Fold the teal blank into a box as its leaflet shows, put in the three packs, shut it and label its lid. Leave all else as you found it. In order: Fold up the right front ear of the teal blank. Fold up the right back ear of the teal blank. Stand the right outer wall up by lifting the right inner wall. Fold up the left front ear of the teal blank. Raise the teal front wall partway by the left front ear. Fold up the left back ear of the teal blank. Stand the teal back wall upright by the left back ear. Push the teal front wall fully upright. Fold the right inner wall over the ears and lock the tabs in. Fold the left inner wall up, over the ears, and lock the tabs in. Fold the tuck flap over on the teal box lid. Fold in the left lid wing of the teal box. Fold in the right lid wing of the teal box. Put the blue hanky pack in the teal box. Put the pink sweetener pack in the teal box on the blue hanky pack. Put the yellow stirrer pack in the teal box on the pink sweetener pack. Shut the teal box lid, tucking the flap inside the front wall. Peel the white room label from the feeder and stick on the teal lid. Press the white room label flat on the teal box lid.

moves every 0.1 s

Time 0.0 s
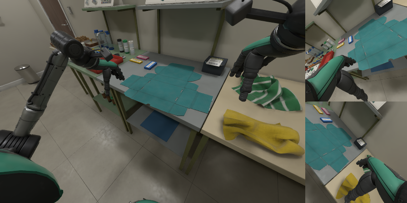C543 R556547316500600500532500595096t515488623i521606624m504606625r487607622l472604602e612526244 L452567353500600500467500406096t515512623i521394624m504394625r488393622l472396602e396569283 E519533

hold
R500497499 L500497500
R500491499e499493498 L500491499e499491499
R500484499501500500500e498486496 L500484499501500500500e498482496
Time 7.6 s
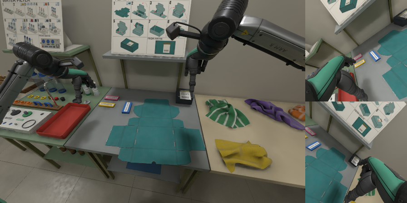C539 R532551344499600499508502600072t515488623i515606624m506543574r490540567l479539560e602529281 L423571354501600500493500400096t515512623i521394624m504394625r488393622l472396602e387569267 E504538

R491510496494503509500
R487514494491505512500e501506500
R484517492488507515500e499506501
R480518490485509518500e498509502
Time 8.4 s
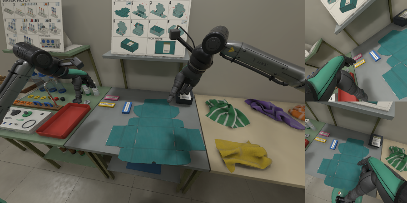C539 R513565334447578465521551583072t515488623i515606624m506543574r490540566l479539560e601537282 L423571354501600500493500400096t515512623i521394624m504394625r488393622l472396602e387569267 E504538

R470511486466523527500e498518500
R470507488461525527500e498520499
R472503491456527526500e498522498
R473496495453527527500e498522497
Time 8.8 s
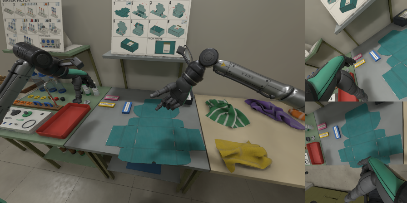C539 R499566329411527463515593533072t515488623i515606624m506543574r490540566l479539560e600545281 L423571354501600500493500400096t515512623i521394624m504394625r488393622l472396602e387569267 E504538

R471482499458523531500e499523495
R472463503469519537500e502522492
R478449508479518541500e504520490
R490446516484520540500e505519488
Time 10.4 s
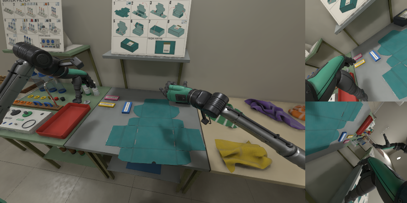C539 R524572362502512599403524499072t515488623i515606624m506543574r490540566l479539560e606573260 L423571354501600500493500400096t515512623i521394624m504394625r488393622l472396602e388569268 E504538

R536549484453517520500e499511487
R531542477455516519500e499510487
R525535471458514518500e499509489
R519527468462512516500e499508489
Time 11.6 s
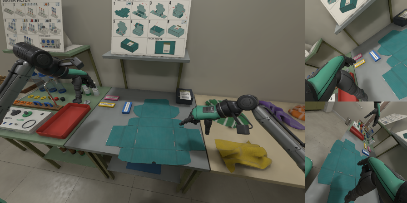C539 R544602327491599506407489535072t515488623i515606624m506543574r490540566l479539560e606581247 L423571354501600500493500400096t515512623i521394624m504394625r488393622l472396602e387569267 E504538

R501500497
R500500499499500500500
hold
hold
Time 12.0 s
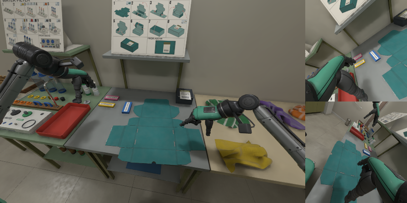C539 R544601326490599503407490536072t515488623i515606624m506543574r490540566l479539560e606581247 L423571354501600500493500400096t515512623i521394624m504394625r488393622l472396602e387569267 E504538

Rt500501500i500499500 L506506495501508500500
Rt500506502i500494502 L511513489501515499500
R500500500t500511501i500489501 L513516487501518499500
Rt500514500i500485498 L513516487501518499500
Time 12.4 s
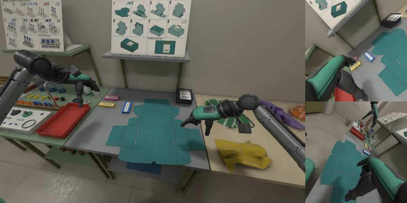C539 R544602326490599503407490536063t515494625i515599626m506543574r490540566l479539560e606581247 L427575351501600501475501403096t515512623i521394624m504394625r488393622l472396602e386571263 E504538

Rt500511498i500488496 L514516487501518499500
Rt500509493i500490489 L514516488501519499500
Rt500511486i500489485 L514516488501519499500
Rt500510485i500493489 L513515488501518498500
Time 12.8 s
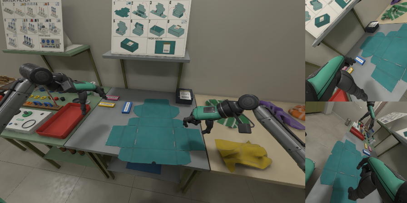C539 R544602326490599504407490536037t516510617i516581614m506543574r490540566l479539560e606581247 L433582345503600502450503414096t515512623i521394624m504394625r488393622l472396602e386574258 E504538

Rt500504491i501497493 L513515487501518498500
Rt500501498i500501500 L513516487501518499500
Rt500504499i500497499m500500499r500500499l500500499 L514516488501518499500
Rt500502498i500499499m501500500r500501500l501500500 L514516488501519499500
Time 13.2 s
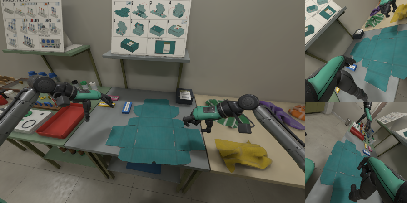C539 R544602326490599504407490536030t516515609i516578609m506543574r490540566l478539560e606581247 L439589340506600503429506430096t515512623i521394624m504394625r488393622l472396602e387577254 E504538

Rt500502499i500498499m501500500 L513515488501519499500
Rt500500499i500501500m500500501 L513516488501518499500
L513516488501518499500
L514515487501518499500
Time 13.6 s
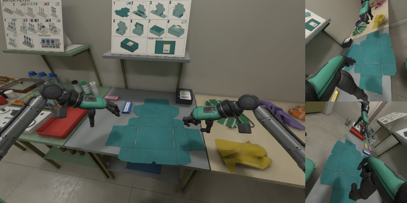C539 R544602326490599504407490536028t516517607i516577608m506543574r490541566l479539560e606581247 L444596335508600503412508453096t515512623i521394624m504394625r488393622l472396602e388579253 E504538

L514515487501518498500
L512515489501517499500
L507509493501511499500
hold
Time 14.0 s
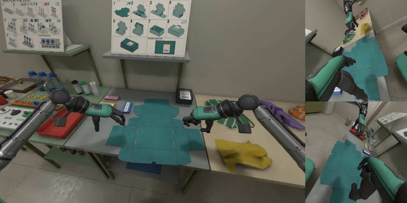C539 R544602326490599504407490536028t516517607i516577608m506543575r490541566l479539560e606581247 L449601330510599503404511474096t515512623i521394624m504394625r488393622l472396602e390581253 E504538

hold
L500500500
R499501500 L503502501500500501500
R498508497501497501500 L517514507499505502500
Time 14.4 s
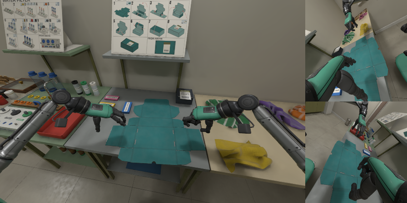C539 R544602326490599504407490535028t516517607i516577608m506543575r490541566l479539560e606581247 L451602331510599503404510475096t515512623i521394624m504394625r487393622l472396602e390581253 E504538

R496516494501494502500 L531527514499510503500
R495520493500493503500 L538534518500513504500
R495521493500493503500 L540535518500513505500
R494520493501493502500 L539535517500513505500
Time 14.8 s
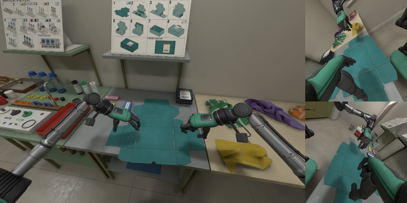C539 R542611322486599503404486525028t516517607i516577608m506543575r490541566l479539560e604584244 L467617338504600500400504494096t515512623i521394624m504394625r488393622l472396602e401586266 E504538

R494519492501493502500 L536536516500513504500
R494519492501493502500 L526539512501509502500
R494520492500493502500 L516540507501505501500
R493520492500494502500 L507530502
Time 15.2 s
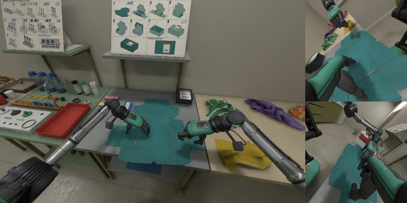C539 R539619319483598502403483515028t516517607i516577608m506543575r490541566l479539560e603586242 L476634342500600500400500506096t515512623i521394624m504394625r488393622l472396602e413588274 E504538

R494520493501494503500 L502516500
R494520493501493503500 L499508500
R495519493500493502500 L499509499
R497511497500496501500 L499509499
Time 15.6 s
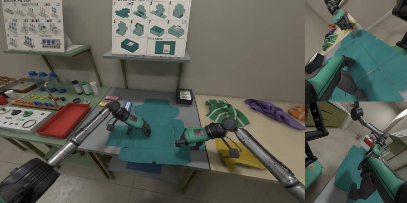C539 R537627316479598502402479506028t516517607i516577608m506543575r490541566l479539560e601589242 L477635343502600501400502506096t515512623i521394624m505394624r488393622l472396602e415589274 E504538

R499504500
hold
Lm498499502
hold
Lm498498502
R501500502
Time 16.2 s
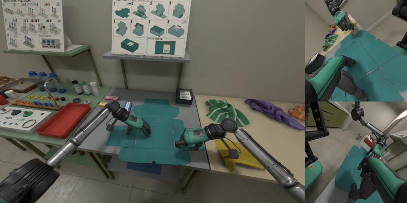C539 R536628316479598502402479505028t516517607i516577608m506543575r490541566l479539560e600589241 L477635343503600501400503506096t515513623i521394624m505394625r488393622l472396602e414589274 E504538

R501500503
hold
hold
Lt500499500
Lm498497501
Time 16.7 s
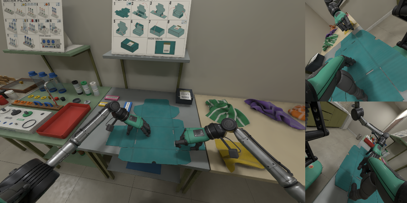C539 R536627316479598502402479505028t516517607i516577608m506543575r490541566l479539560e600589242 L477635343503600501400503506096t515512623i521394624m504394625r488393622l472396602e414589274 E504538

L495509504
L486509510
L485508512m496499501
L491508507m496504501
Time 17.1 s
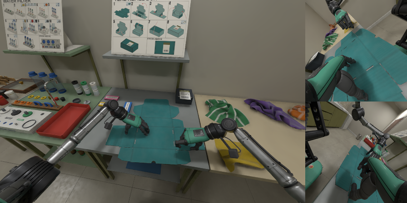C539 R536627316479598502402479505028t516517607i516577608m506543575r490541566l479539560e600589242 L474635345502600501400502506096t517511623i521394624m505386625r487393622l472396602e414588276 E504538

L497508501m497507502
Lt498501499m497509502
Lt498501499m497510502
Lm498512502
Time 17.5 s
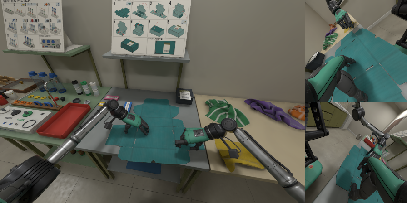C539 R536627316479598502402479505028t516517607i516577608m506543575r490541566l479539560e600589242 L474635346502600501400502506096t516512622i521394624m504386624r488393622l472396602e414588275 E504538

Lt498499500m498513502
Lt498497501m498514503
Lt499495502m498515503
Lt499494502m499515503
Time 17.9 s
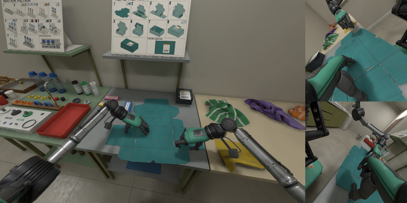C539 R536627316479598502402479505028t516517607i516577608m506543575r490541566l479539560e600589242 L474635346503600501400503506096t516512623i521394624m503389624r488393622l472396602e414588275 E504538

Lm499515503
Lm500515503
Lt498496500m500515502
Lt498497500m500514502
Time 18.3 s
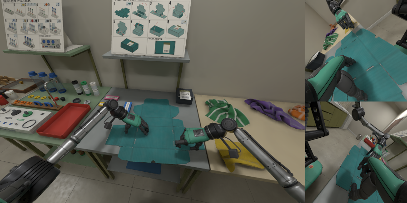C539 R536627316479598502402479505028t516517607i516577608m506543575r490541566l479539560e600589242 L474635346503600501400503506096t515511623i521394624m503393625r488393622l472396602e414588275 E504538

hold
Lt499496501
Lm500511503
Lm500509503
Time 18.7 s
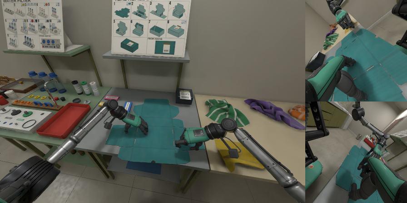C539 R536627316479598502402479505028t516517607i516577608m506543575r490541566l479539560e600589242 L474635346503600501400503506096t515509623i521394624m504399625r488393622l472396602e414588275 E504538

R502506500 Lm499507503
R507524496 Lm499505502
R510537494 Lm499504502
R507530496 Lm499503502
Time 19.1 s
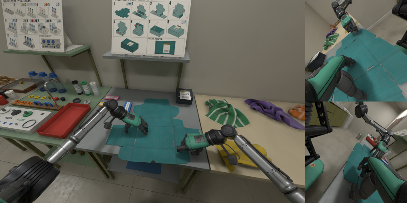C539 R539638314479598501402479505028t516517607i516577608m506543575r490541566l479539560e600590239 L474635346503600501400503506096t515508623i521394624m504399626r488393622l472396602e414588275 E504538

R503516500 Lm499501502
R500507502 Lt500499500m499500502
Lt501499500m499499501
Lm500499501
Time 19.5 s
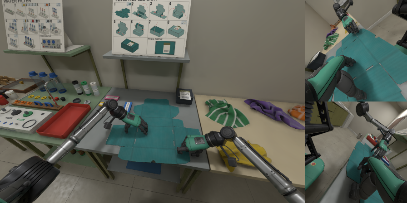C539 R540639314480598502402480505027t516518606i516577608m506543575r490541566l479539560e599590239 L473635346503600502400503506096t514507623i521394624m504398626r488393622l472396602e414588276 E504538

Rt500498501 Lm500498501
Lm500497501
Lt502500501
Lm499496501
R500506501 Lt502500500m499495500
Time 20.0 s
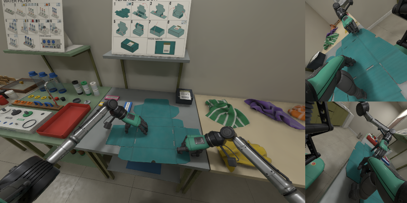C539 R540639315480598502402480505028t516518606i516577608m506543575r490541566l479539560e600590239 L473635346503600502400503506096t515507624i521394624m504397626r488393622l472396602e414588276 E504538

Rt500497501 Lt502501499m499494500
hold
Rt499497500 Lm499494500
Lt502500500m499493500
hold
Lm499492500
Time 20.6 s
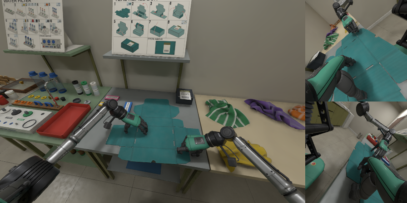C539 R540639314480598502402480505028t516517606i516577608m506543575r490541566l479539560e600590239 L473635346503600502400503506096t516507623i521394624m504396626r488393622l472396602e414588276 E504538

hold
Lm499492499
Lm499491499
hold
Rt500496501 Lt501499501
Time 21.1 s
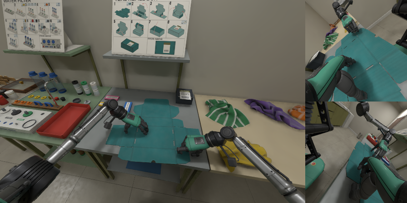C539 R540639314480598502402480505028t516517606i516577608m506543575r490541566l479539560e600590239 L473635346502600502400502506096t516508623i521394624m504391625r488393622l472396602e414588276 E504538

hold
Lm500497500
Rt500496500 Lm500499500
Lm500500501
Lt501500499m500501501
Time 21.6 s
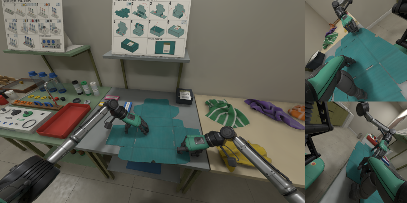C539 R539639314480598502402480505028t516517607i516577608m506543575r490541566l479539560e600590239 L473635346501600501400501506096t516508624i521394624m504389624r488393622l472396602e414588276 E504538

Lt500500499m500503501
Lm500504502
hold
Lm501505502
Lm501506502
Lm501507502
Lm501508502
hold
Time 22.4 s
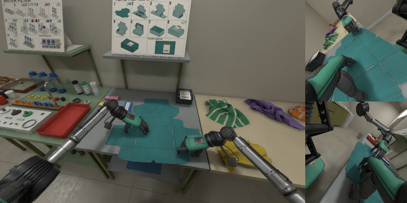C539 R539639314480598502402480505028t516517607i516577608m506543575r490541566l479539560e600590239 L474635346502600501400502506096t516510622i521394624m504390625r488393622l472396602e414588276 E504538

Lm501509502
Rt500495500 Lm501510502
hold
Lm501511502
Lt499498501m501512502
hold
Lm501513503
hold
Rt499495499 Lm501513503
Lm501514502
hold
Lm502515502
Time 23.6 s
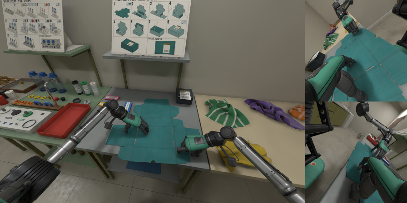C539 R539639314480598502402480505028t516517607i516577608m506543575r490541566l479539560e599590239 L474635346503600501400503506096t516510623i521394624m504393625r488393622l472396602e414588276 E504538

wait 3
Rt500495499 Lm501513503
Lt499498500m501512503
Lt499497501
Lm501510502
Lm501509502
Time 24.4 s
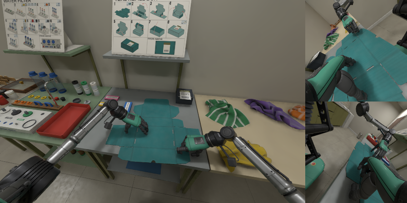C539 R539639314480598502402480505029t516517607i516577608m506543575r490541566l479539560e599590239 L474635346503600502400503506096t515509623i521394624m504396626r488393622l472396602e414588275 E504538

hold
Lt499498500m501508502
Lt499499500
Lm501507502
hold
Lm501506502
hold
hold
Lm501505501
Lt500499500
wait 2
Lm501504502
hold
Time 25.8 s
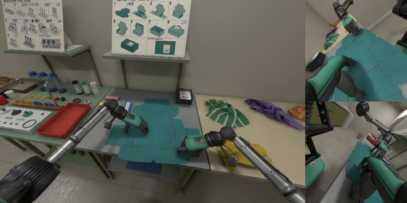C539 R539639314480598502402480505029t516517607i516577608m506543575r490541566l479539560e600590239 L474635346503600502400503506096t515508623i521394624m504395625r488393622l472396602e414588276 E504538

R498505501
R494503500 Lm501504501
R491502501t501497498
R490503501 Lm501503501
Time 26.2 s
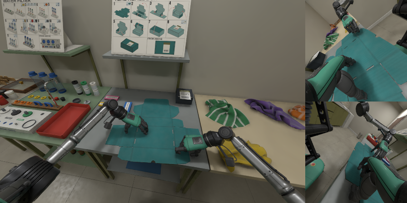C539 R537638314480598502402480505031t516515607i516577608m506543575r490541566l479539560e599591239 L473635346503600501400503506096t516509623i521394624m505395625r488393622l472396602e414588275 E504538

R493500501t501499498
R495495500 Lm500502502
R495491500t500500498
R495488501t500501497
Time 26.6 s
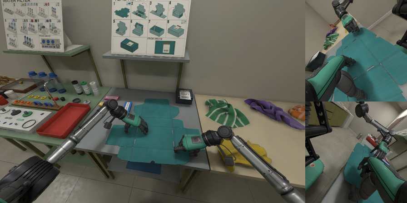C539 R535637314480598502402480505031t517514607i516577608m506543575r490541566l479539560e598591239 L473635346503600501400503506096t516508623i521394624m505395625r488393622l472396602e414588275 E504538

R493487502 Lm499501502
R490486502t499501497
R486485502t498501497 Lm499500501
R482484502 Lm499498501
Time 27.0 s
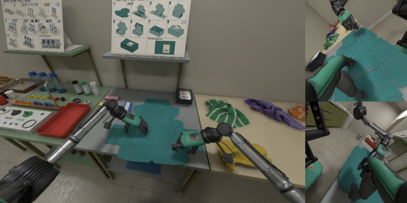C539 R532631314479598502402479506029t517516607i516577608m506543575r490541566l479539560e598590240 L473635346503600502400503506096t515508623i521394624m504397626r488393622l472396602e414588275 E504538

R479485503t499500499 Lt501500500
R477487502t500499500 Lm499497501
R476492502
R474497503 Lm499497501
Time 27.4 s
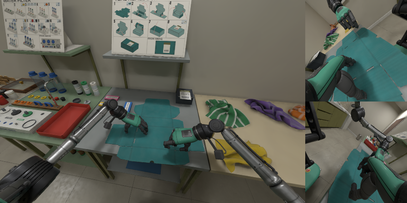C539 R521626315479598501402479505028t516517606i516577608m506543575r490541566l479539560e596592244 L473635346503600502400503506096t515507623i521394624m504396626r488393622l472396602e414588275 E504538

R473503503 Lm499496500
R474509503 Lt502500500
R477516503 Lm499495500
R481520503
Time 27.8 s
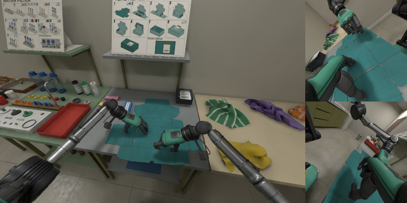C539 R511630315479598501402479505028t516517606i516577608m506543575r490541566l479539560e589595247 L473635346503600502400503506096t515507623i521394624m504396625r488393622l472396602e414588275 E504538

R486521502 Lm499495500
R491521501 Lm499494500
R496516501
R499508501
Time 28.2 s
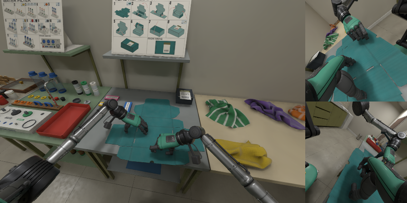C539 R507638315479598502402479505028t516517606i516577608m506543575r490541566l479539560e586597247 L473635346503600502400502506096t515507623i521394624m504395625r488393622l472396602e414588275 E504538

R503488501 Lm499493500
R507465501 Lt502500500
R512451503
R517450506 Lt503500500m498492500
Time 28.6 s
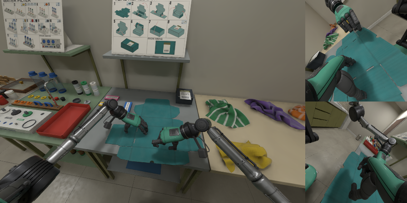C539 R511622316479598502402479506028t516517606i516577608m506543575r490541566l479539560e589595249 L473635346503600502400502506096t515507623i521394624m504395625r488393622l472396602e414588275 E504538

R525464517499501500500
R533484530499502500500
R538496539
R539499542500502500500
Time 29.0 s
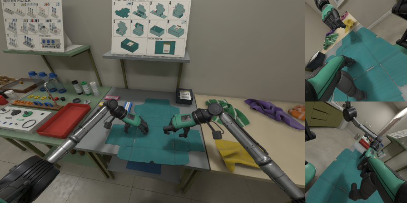C539 R523616327479598502403479507028t516517606i516577608m506543575r490541566l479539560e592590255 L473635346502600502400502506096t515507623i521394624m503390625r488393622l472396602e414588275 E504538

R538500543500502500500
R537502543500502500500 Lm500499500
R531508544500503500500 Lm500501501
R523516546500506499500 Lm500502501
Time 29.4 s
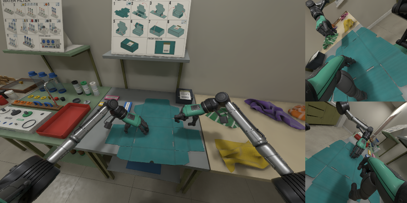C539 R538617345478598502403478511028t516517606i516577608m506543575r490541566l479539560e590584265 L473635346502600502400502506096t516508623i521394624m503388625r488393622l472396602e414588275 E504538

R514525546500508499500 Lm500503501
R506532544501509499500 Lm500504501
R501537534501507499500 Lm501505501
R500540522501504499500 Lm501506502
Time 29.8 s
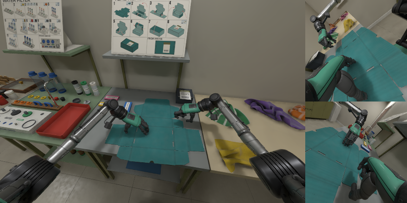C539 R542632363479598504405479522028t516517606i516577608m506543575r490541566l479539560e580580277 L473635346502600501400502506096t516509623i521394624m503389624r488393622l472396602e414588275 E504538

R500533511 Lm501507502
R500521504 Lm501508502
R500510501 Lm501509502
hold
